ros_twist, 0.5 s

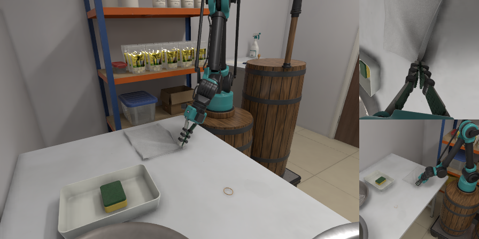R 629 226 31, 51 -1 -86, -86 2 -51, 2. Camera 1024 942 498, -44 -81 -40, -87 49 -3

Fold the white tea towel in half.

twist: {linear: {x: 0.000, y: 0.000, z: 0.000}, angular: {x: 0.00, y: 0.00, z: 0.00}}
gripper: {position: 0.024}
